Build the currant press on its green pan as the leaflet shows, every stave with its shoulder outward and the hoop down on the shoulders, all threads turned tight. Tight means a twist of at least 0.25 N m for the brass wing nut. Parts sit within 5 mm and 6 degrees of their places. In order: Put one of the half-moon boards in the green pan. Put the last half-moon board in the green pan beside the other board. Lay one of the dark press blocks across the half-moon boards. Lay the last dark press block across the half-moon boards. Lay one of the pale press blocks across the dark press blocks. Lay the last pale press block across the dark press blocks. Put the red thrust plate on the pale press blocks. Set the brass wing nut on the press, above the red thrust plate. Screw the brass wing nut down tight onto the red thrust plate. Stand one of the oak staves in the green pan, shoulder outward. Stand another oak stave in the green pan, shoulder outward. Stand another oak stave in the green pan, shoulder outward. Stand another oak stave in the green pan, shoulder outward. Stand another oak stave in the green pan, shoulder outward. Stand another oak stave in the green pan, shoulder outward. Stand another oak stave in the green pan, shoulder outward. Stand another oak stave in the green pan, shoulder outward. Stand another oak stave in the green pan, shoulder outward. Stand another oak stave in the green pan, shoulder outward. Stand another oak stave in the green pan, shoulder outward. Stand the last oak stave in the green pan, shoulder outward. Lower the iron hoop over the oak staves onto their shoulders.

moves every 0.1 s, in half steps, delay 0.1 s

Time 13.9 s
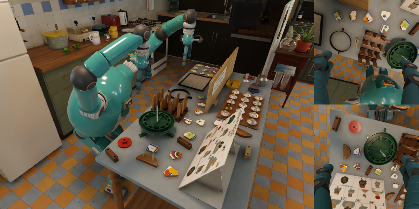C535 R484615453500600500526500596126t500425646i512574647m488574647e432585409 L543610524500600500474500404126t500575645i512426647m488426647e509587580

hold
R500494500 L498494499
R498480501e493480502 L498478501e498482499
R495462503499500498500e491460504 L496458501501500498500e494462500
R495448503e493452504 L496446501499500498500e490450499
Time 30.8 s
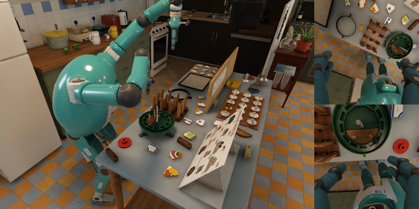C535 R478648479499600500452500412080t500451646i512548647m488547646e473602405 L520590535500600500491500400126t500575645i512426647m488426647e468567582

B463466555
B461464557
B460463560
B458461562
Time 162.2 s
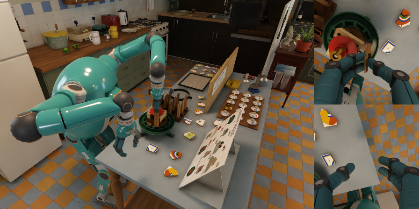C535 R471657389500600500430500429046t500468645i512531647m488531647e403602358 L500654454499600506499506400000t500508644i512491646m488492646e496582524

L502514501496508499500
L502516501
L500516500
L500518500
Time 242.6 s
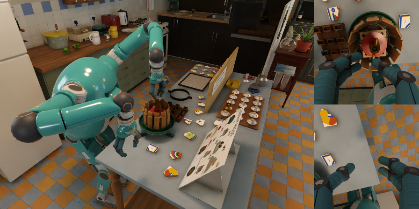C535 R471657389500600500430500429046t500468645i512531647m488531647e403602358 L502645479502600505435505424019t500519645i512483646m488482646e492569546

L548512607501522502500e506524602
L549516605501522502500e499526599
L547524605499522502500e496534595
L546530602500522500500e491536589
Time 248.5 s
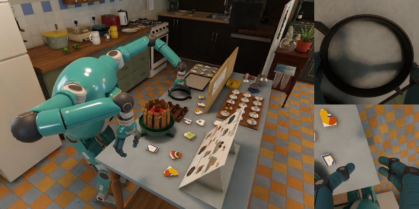C535 R471658389500600500430500429046t500468645i512531647m488531647e403602358 L545702573500600500401500483126t500584639i512416640m488416640e488606605

L497428489501494498500e481472507
L485418465501486498500e485466502
L473418440500474500500e488468499
L468422422499466502500e497468489
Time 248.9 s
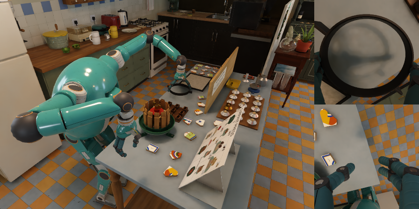C535 R471657389500600500430500429046t500468645i512531647m488531647e403602358 L543687568501600501403501475126t500584639i512416640m488416640e485601606

L464428415499464502500e503468482
L463430410500462500500e507466477
L463430410498460499500e511466470
L461432412498460501500e512466466
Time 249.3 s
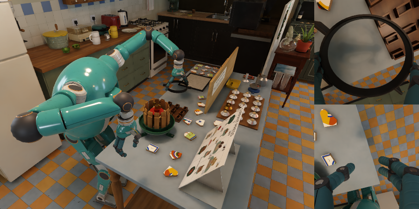C535 R471657389500600500430500429046t500468645i512531647m488531647e403602358 L534669547501600501416501446126t500584639i512416640m488416640e485592601

L459436409499460502500e516466459
L460438405500460500500e518462451
L459446403498458499500t500477509i500520508e519460441
L456454400498456501500e517458434
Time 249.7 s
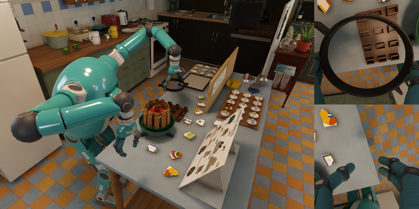C535 R471657389500600500430500429046t500468645i512531647m488531647e403602358 L526658530501600501433501426126t500584639i512416640m488416640e488586594

L454460398499454502500e516460428
L455466394500454500500e517462420
L455476394498452499500m500520508e512462414
L454486393498452499500e507464410
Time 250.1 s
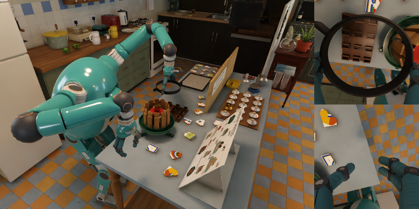C535 R471657389500600500430500429046t500468645i512531647m488531647e403602358 L516650507500600501462501408126t500585639i512416640m488416640e492577578

L452494393499452502500e504470405
L454498393498454501500e499476400
L456498398498456499500
L462498414500462500500
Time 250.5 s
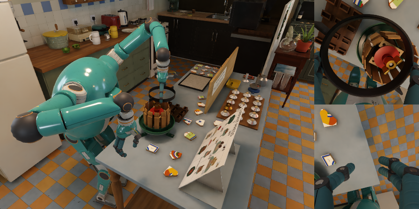C535 R471658389500600500430500429046t500468645i512531647m488531647e403602358 L506649484499600500497500400126t500585639i512416640m488416640e493570557

L469498433498470499500
L480504459498482499500
L493508481498492499500
L499506496499496502500
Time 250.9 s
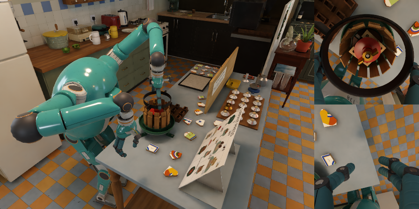C535 R471658389500600500430500429046t500468645i512531647m488531647e403602358 L500650471500600500516500401126t500585639i512416640m488416640e491568542

L500502500
hold
hold
L498508499
L498518499500502500500
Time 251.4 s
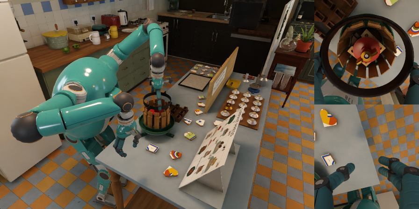C535 R471658389500600500430500429046t500468645i512531647m488531647e403602358 L500651471499600500517500402126t500585639i512416640m488416640e491569541

L498526499
L498528499
L498524499e501504488
L500520500
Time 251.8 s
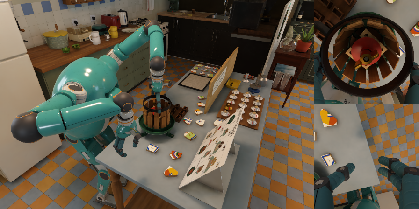C535 R471658389500600500430500429046t500468645i512531647m488531647e403602358 L499656471499600500517501401126t500585639i512416640m488416640e493570540

L500520500
L500524500
L500524500
L500522500502500501500
